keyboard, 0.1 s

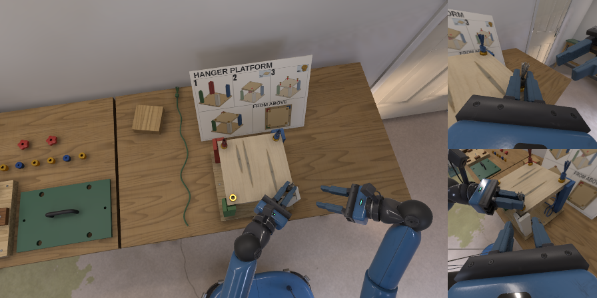R 286 850 150, -77 56 30, 36 0 93, 40. L 194 883 184, 60 17 78, 79 0 -61, 14. Base. Camera 1940, -1 94 33, 100 1 0

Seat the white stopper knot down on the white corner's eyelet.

L> z16
